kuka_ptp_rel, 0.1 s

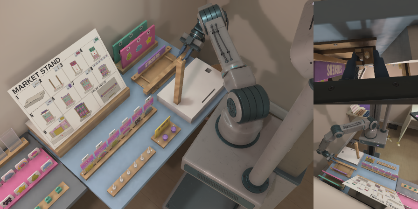R joints 41 80 -20 61 53 94 20, 482 -316 27, 9 81 -58, -99 12 0, 23. Torso joints 578. Base. Camera -18 664 1218, 31 -47 -83, -83 -56 1

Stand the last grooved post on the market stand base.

PTP_REL {A1 -0.37, A2 -2.98, A3 -0.51, A4 2.73, A5 -0.44, A6 -1.19, A7 -1.14}
GRIP(0.5)
